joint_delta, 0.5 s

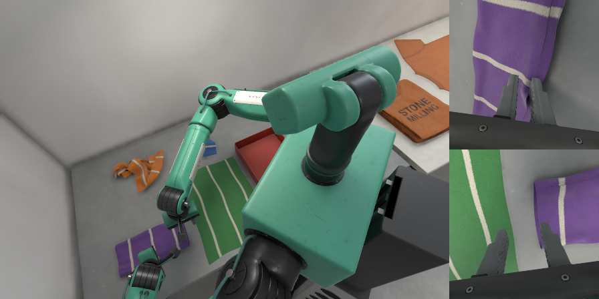R joints 80 -3 -101 99 -102 81 -43, 395 154 89, 1 0 -100, 54 84 0, 40. L joints 48 77 -86 129 36 -39 -52, 445 298 37, 46 -30 -84, -70 46 -55, 15. Torso joints 692. Base. Camera 51 301 957, 37 -46 -80, -85 -53 -9

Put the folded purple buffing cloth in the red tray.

R500500500500500500499500 L499520500514504505496503 B500500500
